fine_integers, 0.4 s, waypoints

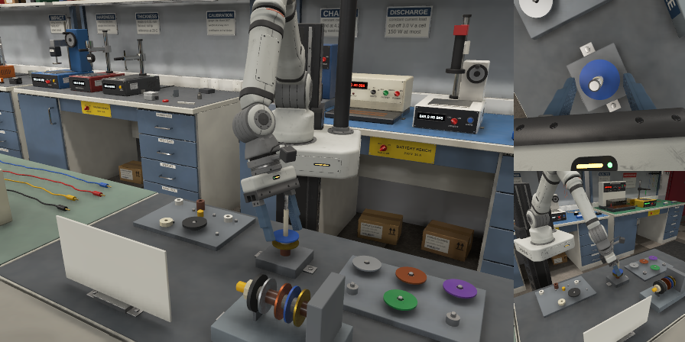R 632 84 73, 25 34 -91, 80 -59 0, 63. Base. Camera 1400 225 466, -92 -23 -32, -25 97 0
63194,8434,7318,-25835,-13021,-5616,6345,0,0,0

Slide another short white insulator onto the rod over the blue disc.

59047,2350,11070,-26175,-12483,-5710,6345,-23,0,-1
